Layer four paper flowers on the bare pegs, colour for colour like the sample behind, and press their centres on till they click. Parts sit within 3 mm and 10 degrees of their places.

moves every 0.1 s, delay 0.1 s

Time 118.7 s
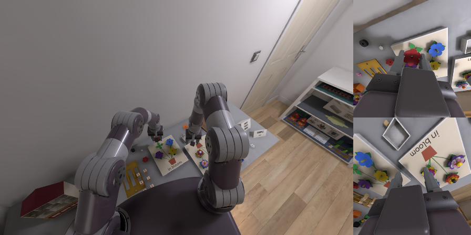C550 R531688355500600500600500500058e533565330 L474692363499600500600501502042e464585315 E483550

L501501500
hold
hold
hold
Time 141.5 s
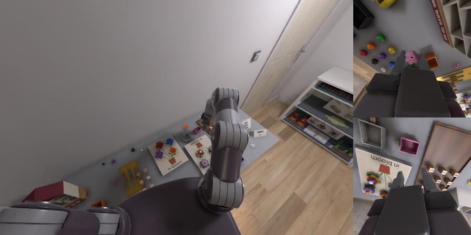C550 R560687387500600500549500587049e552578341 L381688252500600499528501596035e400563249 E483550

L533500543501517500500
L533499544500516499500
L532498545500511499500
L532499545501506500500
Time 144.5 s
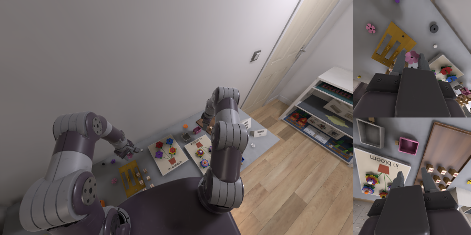C550 R560686387500600500549500587049e553578341 L433687330500600500550500587035e439567300 E483550

B508467501
B511457501
B514448500
B515442500
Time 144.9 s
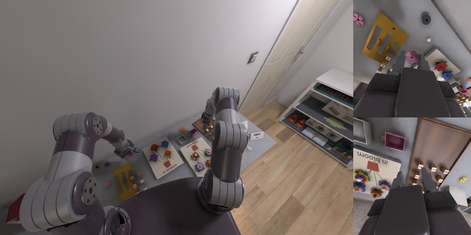C550 R561686387500600500549500587049e556578343 L433687331500600500550500587035e442567301 E483550

B516439501
B517439501
B516440501
B515443500
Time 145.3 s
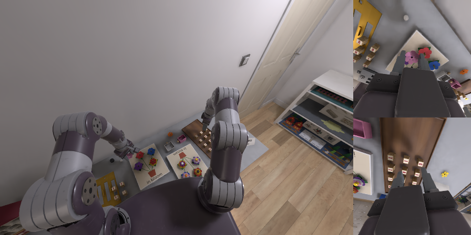C550 R560686387500600500549500587049e554578342 L432686330500600500550500587035e440567300 E483550

B513449500
B511457500
B509467501
B506478501
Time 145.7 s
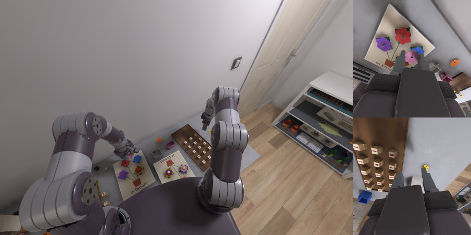C550 R559687386499600500549500587049e551577340 L431686330499600500550500587035e437567299 E483550

B503490500
hold
hold
hold
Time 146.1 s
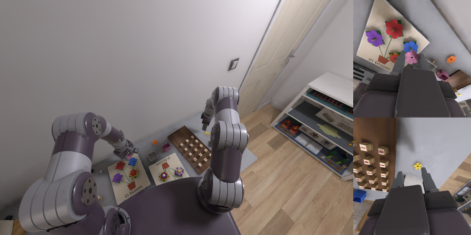C550 R559686386500600500549500587049e551577340 L432687330500600500550500587035e437567298 E483550

hold
hold
hold
hold
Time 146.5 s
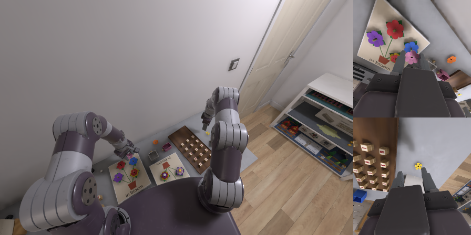C550 R560686387500600500549500587049e551578340 L432687330500600500550500587035e438567299 E483550

hold
L498508498
L497515497
L498511498
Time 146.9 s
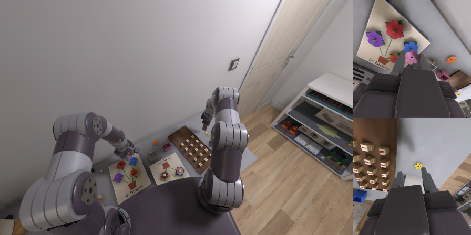C550 R560686387500600500549500587049e552578341 L432689330500600500550500587035e437569300 E483550

hold
hold
hold
hold
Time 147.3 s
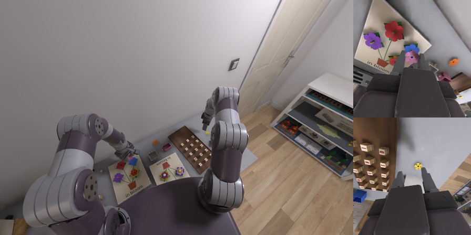C550 R560686387500600500549500587049e552578340 L432691330500600500550500587035e437570300 E483550

hold
hold
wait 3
L502505497
L505510496
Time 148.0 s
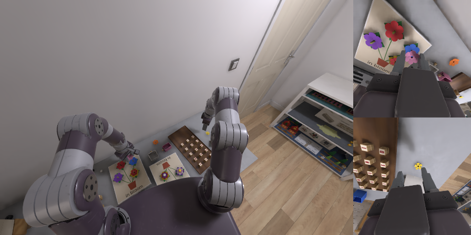C550 R560686387500600500549500587049e552578340 L432692329500600500550500587035e437570301 E483550

L505512496
L503510497
L502508498
L501505499
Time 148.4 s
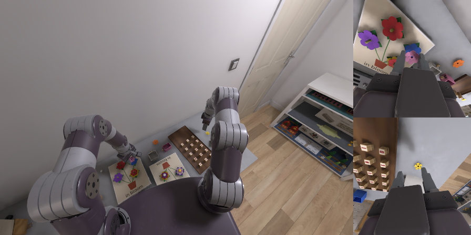C550 R560686387500600500549500587049e552578340 L434697328500600500550500587035e438574302 E483550

L500502499
L499500499
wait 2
L500500499
L500502499
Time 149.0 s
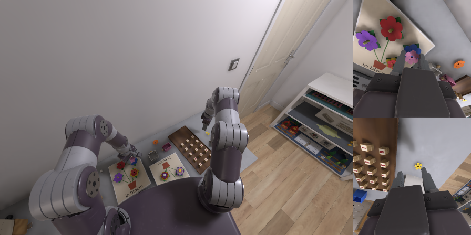C550 R560686387500600500549500587049e552578340 L434697328500600500550500587035e438575303 E483550

L500503499
L500503499
L500504499
L500505499
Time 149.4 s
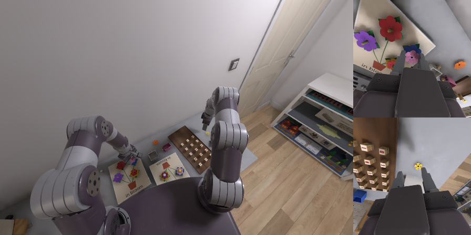C550 R560686387500600500549500587049e552578340 L434699328500600500550500587035e438576304 E483550

L500506499
L499508499
L499505499
hold
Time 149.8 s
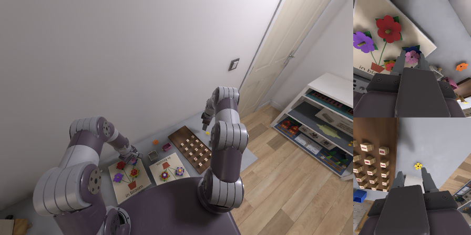C550 R560686387500600500549500587049e552578340 L434702328500600500550500587035e438579305 E483550

hold
L500500499500499500517
hold
hold
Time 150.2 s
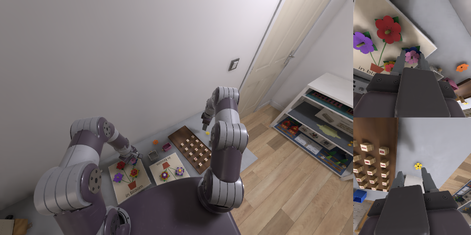C550 R560686387500600500549500587049e552578340 L434702329500600500549500587052e438579305 E483550

hold
L499495499
L499485499
L502475502500502500500
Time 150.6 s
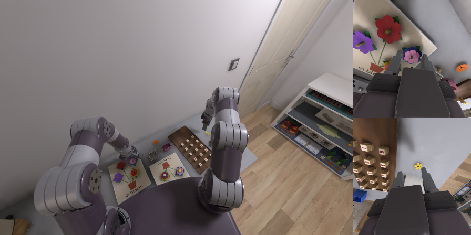C550 R560686387500600500549500587049e552578340 L434701328500600500549500587052e438577304 E483550

L509468509500507500500
L515471519500512500500
L522484529500514499500
L527495537500514499500
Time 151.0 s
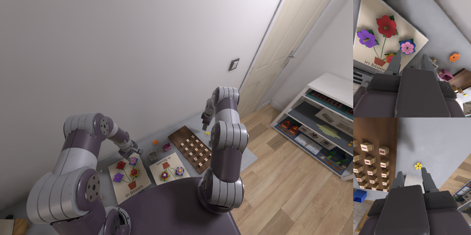C550 R560686387500600500549500587049e552578341 L439689335500600500560500580052e443570303 E483550

L529499538500513500500
L529499538500513500500
L528499537501514499500
L528500537501514499500
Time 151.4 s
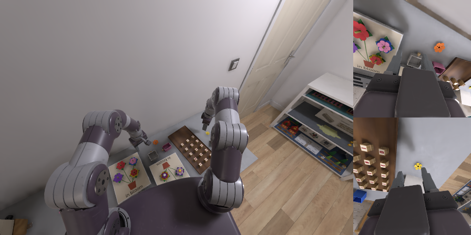C550 R560686386500600500549500587049e552577340 L451689351500600499575501566052e451576309 E483550

L528502537501513500500
L526507534501513500500
L520518527501513499500
L513526517501511499500
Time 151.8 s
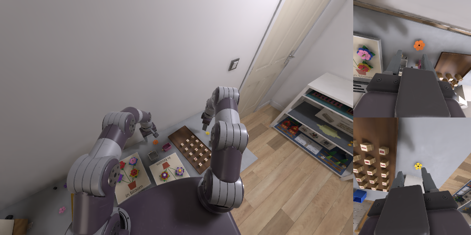C550 R560686386500600500549500587049e551577340 L463691366500600500587500550052e457588316 E483550

L506526508501508500500
L502520502501505500500
L500510499
hold
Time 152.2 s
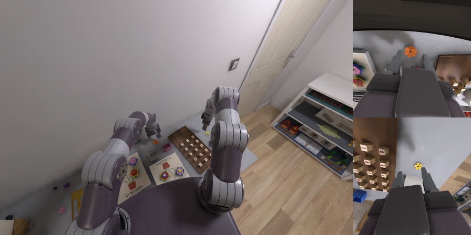C550 R560686386500600500549500587049e552577340 L466701370500600500592500540052e459597318 E483550

hold
L500510494500501500500
L500520490500502500500
L500521492
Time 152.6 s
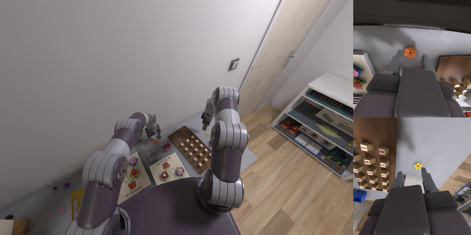C550 R560686386500600500549500587049e552577340 L466705368500600500592500539052e459600318 E483550

L500516496
L500511498
L499506499
L499502499
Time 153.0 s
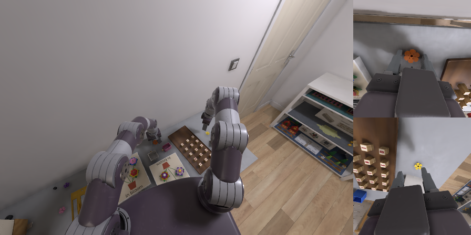C550 R560686386500600500549500587049e552577340 L466711367500600500592500539052e459604318 E483550

hold
hold
hold
L499499499500500500483
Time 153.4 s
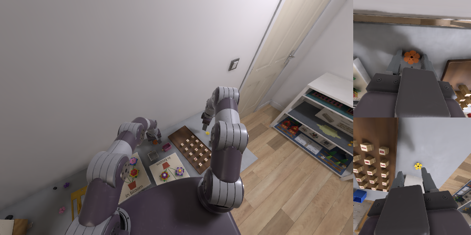C550 R560686386500600500549500587049e552577340 L466712367500600500592500539052e459604318 E483550

hold
hold
hold
L500499499500500499497
hold
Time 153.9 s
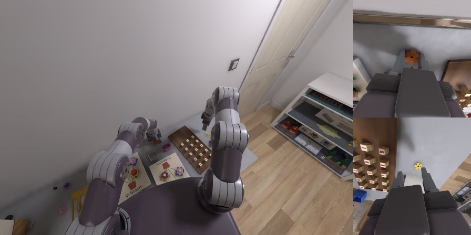C550 R560686386500600500549500587049e552577340 L466712367500600500592500539037e459604319 E483550

hold
L499486499501501500496
L499471498501501500509
L495458494500504500497
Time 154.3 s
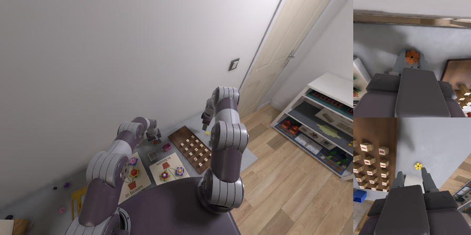C550 R560686386500600500549500587049e552577340 L466708367501600501592499538034e459598317 E483550

L488453489499507500496
L476460479499508500509
L466474470499508501500
L459487465499508501497
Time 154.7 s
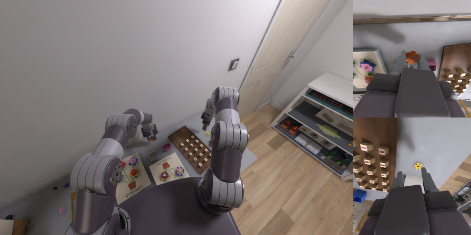C550 R560686386500600500549500587049e551577340 L459691362501600501596499529034e453580312 E483550

L456496463499508500509
L456499462499508500500
L456500462499508501500
L456500462499508501500
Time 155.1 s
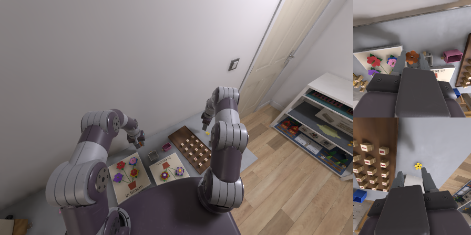C550 R560686387500600500549500587049e552578340 L440689347501600501599499517034e442573306 E483550

L456500462500508501500
L458500464500508501500
L462501468499507501500
L471504475499506501500
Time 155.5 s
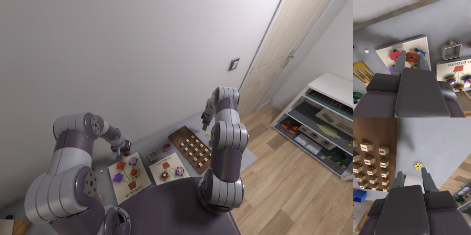C550 R560686387500600500549500587049e552578340 L422689332501600501600499505034e430569299 E483550

L481507483499504501500
L491505491
L498502497500501500500
hold
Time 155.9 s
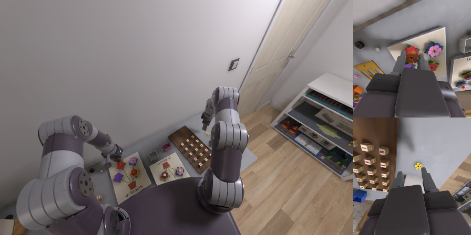C550 R560686387500600500549500587049e552578340 L415691327500600500600500501034e426571298 E483550

hold
hold
L499499499
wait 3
L500505493
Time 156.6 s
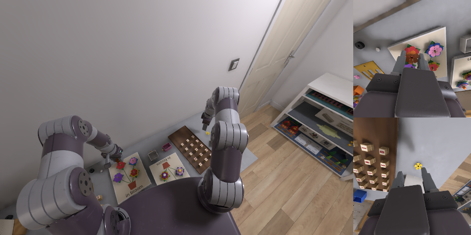C550 R560686387500600500549500587049e552578340 L415691327500600500600500500034e426571298 E483550

L500510488
L500511488
L500509492
L500507496
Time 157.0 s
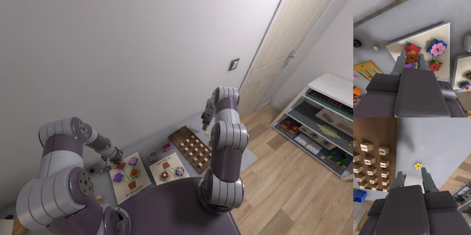C550 R560686387500600500549500587049e552578340 L415695323501600500600499500034e425573298 E483550

L500505498
L500502499
hold
hold
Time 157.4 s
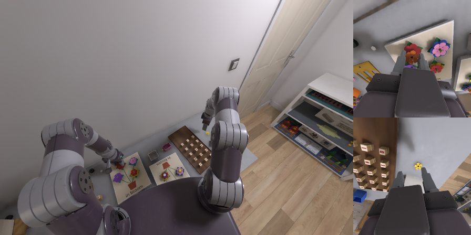C550 R560686387500600500549500587049e552578340 L415697322500600500600500500034e425574299 E483550

hold
L500501499
L500502499
L500503499
L499503499
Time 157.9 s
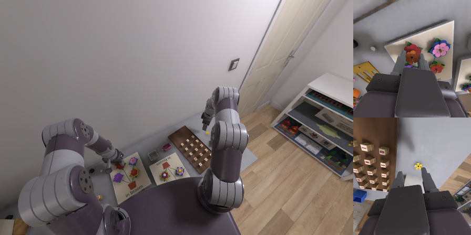C550 R560686387500600500549500587049e552578340 L415698322500600500600500500034e424575299 E483550

L499503499
L499505499
L500507499
L500508499
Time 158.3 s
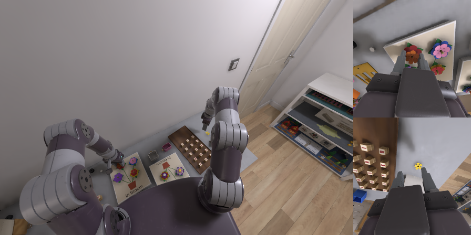C550 R560686387500600500549500587049e552578340 L415700322501600500600499500034e424577300 E483550

L499505499
hold
L499500499
hold
